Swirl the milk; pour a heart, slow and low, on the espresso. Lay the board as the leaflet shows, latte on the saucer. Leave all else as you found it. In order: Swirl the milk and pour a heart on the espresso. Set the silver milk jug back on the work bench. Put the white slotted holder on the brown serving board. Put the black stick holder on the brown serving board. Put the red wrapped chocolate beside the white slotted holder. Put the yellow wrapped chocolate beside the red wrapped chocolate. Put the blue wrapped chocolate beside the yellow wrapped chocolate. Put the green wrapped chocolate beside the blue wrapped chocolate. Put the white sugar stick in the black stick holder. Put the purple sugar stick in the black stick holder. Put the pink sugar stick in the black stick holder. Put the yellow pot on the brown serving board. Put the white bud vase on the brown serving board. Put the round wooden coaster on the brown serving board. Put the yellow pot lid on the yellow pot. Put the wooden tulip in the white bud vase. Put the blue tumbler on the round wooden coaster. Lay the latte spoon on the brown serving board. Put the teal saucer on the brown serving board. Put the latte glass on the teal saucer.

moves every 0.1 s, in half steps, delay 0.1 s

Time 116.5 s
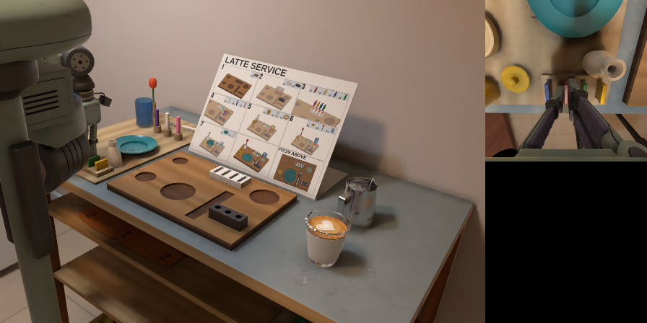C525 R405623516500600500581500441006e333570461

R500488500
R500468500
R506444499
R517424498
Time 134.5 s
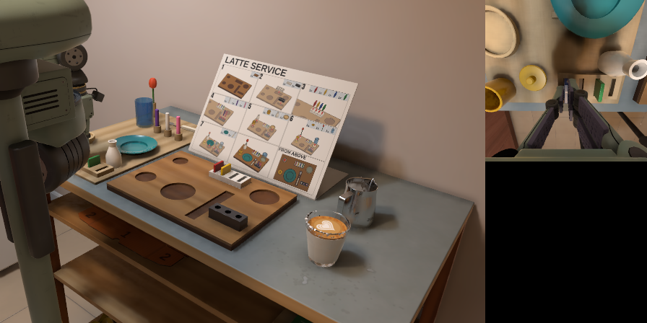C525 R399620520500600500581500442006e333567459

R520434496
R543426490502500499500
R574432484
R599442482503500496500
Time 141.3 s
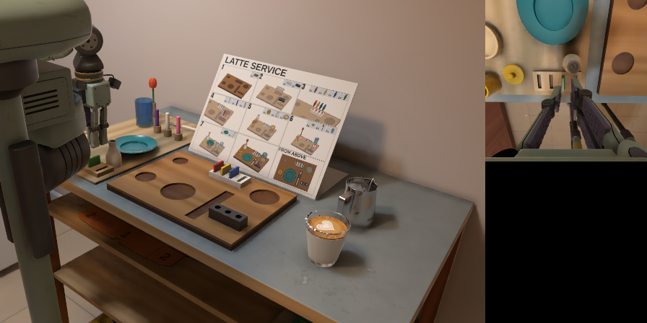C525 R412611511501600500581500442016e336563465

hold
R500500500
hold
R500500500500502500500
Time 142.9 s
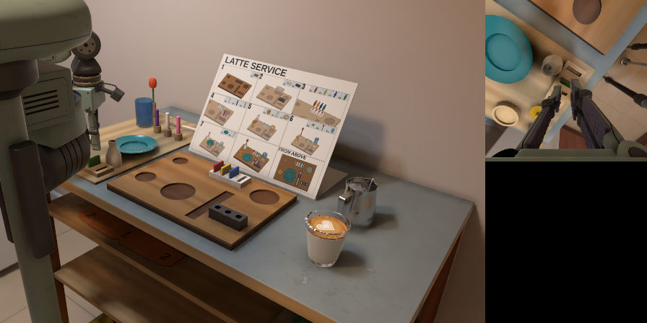C525 R411612512500600500486500401016e335565465

R500500500498576501500e498500501
R501502502500576500500e504496503
R500502500500576500500e501494497
R500502500500576500500e501494497
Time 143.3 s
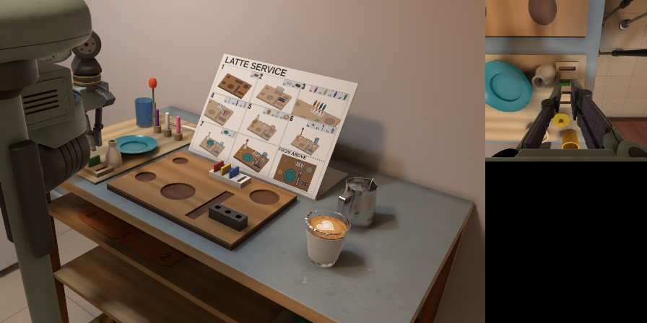C525 R411612512500600500436500424016e335566465

R500502500500578500500
R500502500500576500500e498506501
R500502500500576500500e501492497
R500502500500576500500
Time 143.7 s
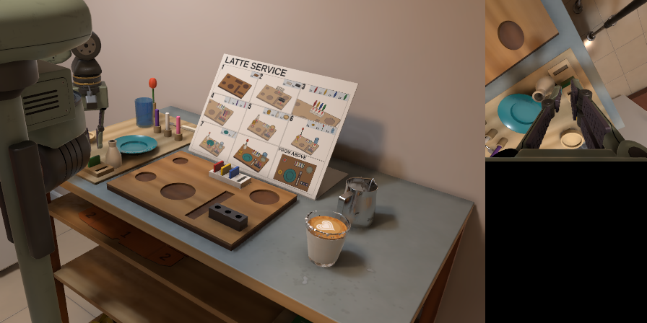C525 R411612512500600500405500469016e335566465

R500504500500576500500e500502500
R498504501500576500500e501496497
R500502500500572500500
R500502500500566500500
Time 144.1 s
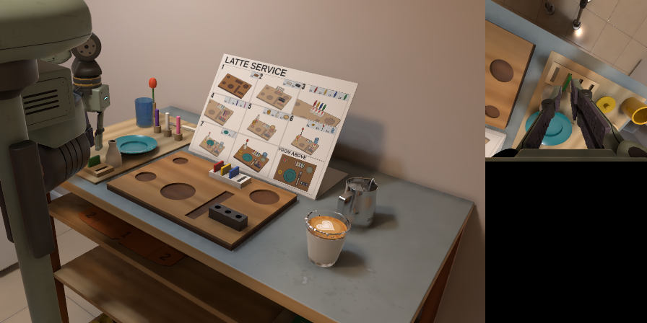C525 R411613512500600500403500524016e335566465

R500504500500550500500e499520507
R500502500500532500500
R500500500500516500500
hold
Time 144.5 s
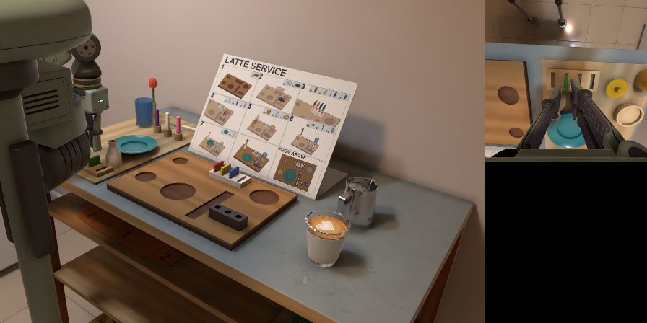C525 R411613512500600500418500557016e335570466

hold
hold
R500508500
R500518500
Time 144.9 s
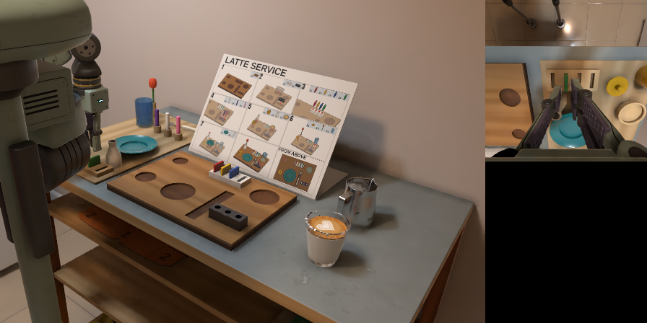C525 R411613512500600500419500559016e335570466

R499532498
R499540498500498500500
R501536497
R502526499
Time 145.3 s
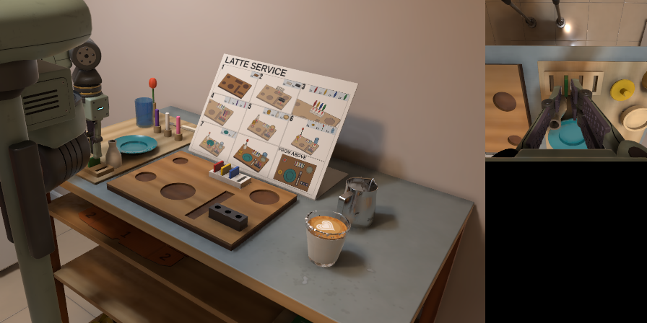C525 R411619511500600500419500559016e334573466

R500514500
hold
hold
hold
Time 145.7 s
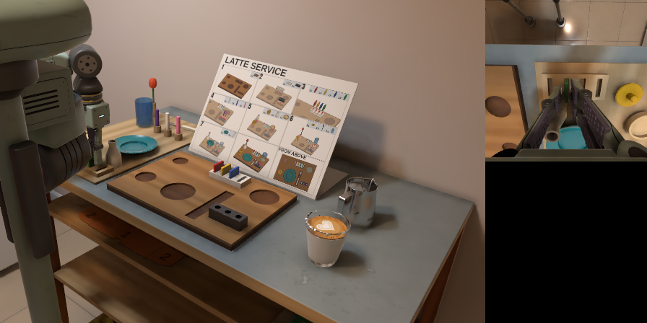C525 R411623511500600500419500558016e334575466

R500500500500500500490
hold
hold
hold
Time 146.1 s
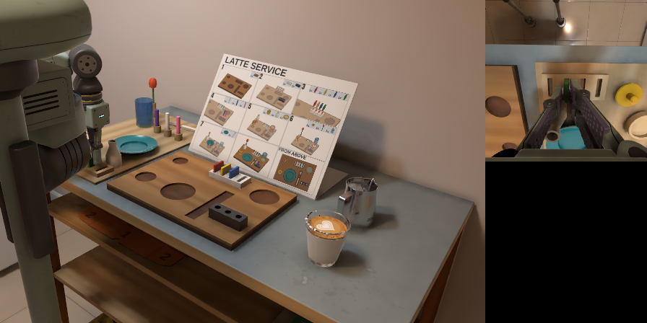C525 R411623511500600500419500558008e334575466

hold
hold
R500488500
R500468500
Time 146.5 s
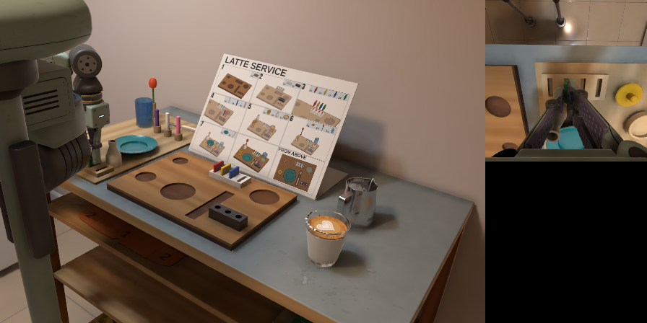C525 R411623511500600500419500558006e334575466

R504442500
R511422499
R528408496498500501500e525436525
R552404492496500502500e539424542
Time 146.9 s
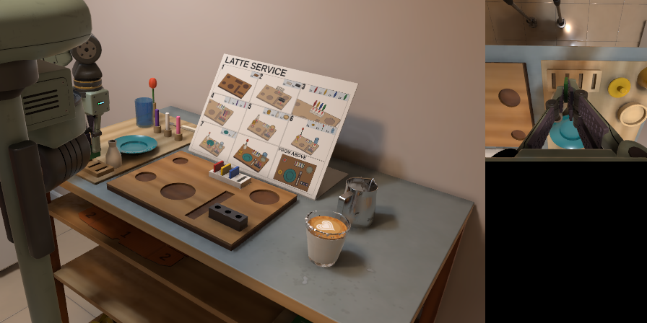C525 R412612511500600500419500558006e335570467

R580418488496500505500e553420560
R600436483e570424569
R613458481496500502500e582432574
R620474482495500503500e592464593
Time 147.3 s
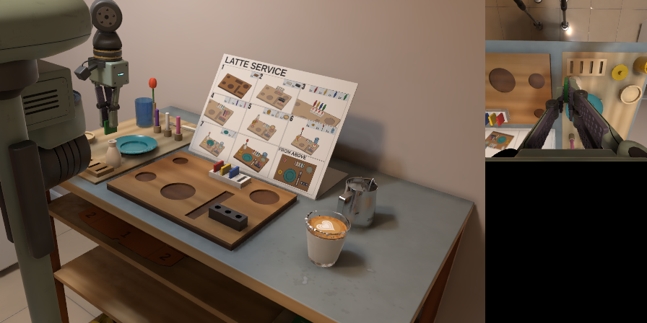C525 R427595509498600498419499558006e346553478

R622492481495500503500e601480595
R624504480494500501500e606476581
R622512481496500500500e609490577
R624518480496500502500e619506578
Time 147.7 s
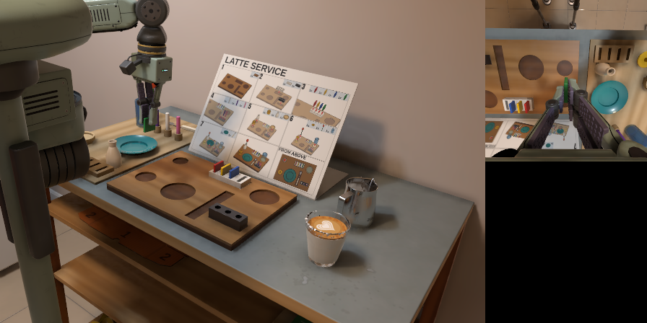C525 R452592505495600494419499558006e367546496

R624528480496500502500
R622536481496498502500e626526563
R617542481496498500500e623534553
R616550482496500500500e618532540
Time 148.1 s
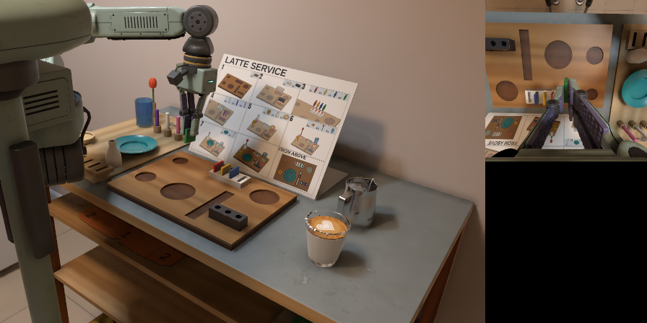C525 R477596501493599492419499558006e392547511

R608556484498500501500e609522524
R595562486498500501500e597524518
R572558490
R545546495
